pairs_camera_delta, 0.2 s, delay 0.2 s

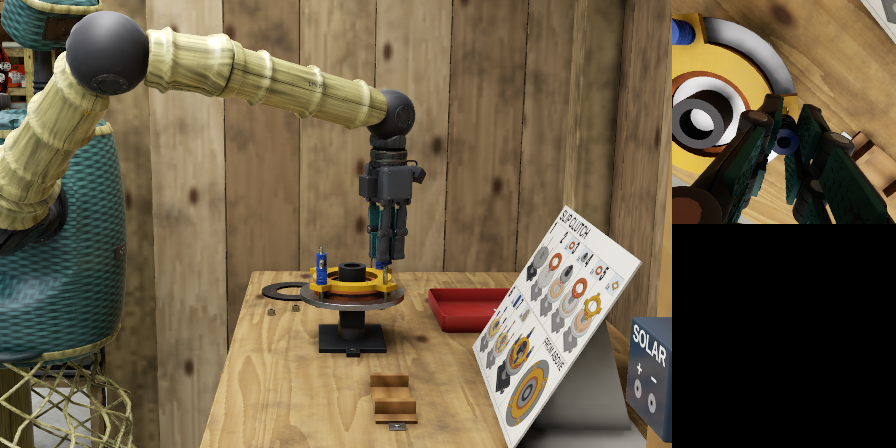R 88 43 1505, -1 98 19, 41 18 -89, 14. Base. Camera 512, 1 -98 -19

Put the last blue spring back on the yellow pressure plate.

position x=-2 y=+23 z=+4 grip=-14 | base forward=+0 left=+0 turn_left=+0.0
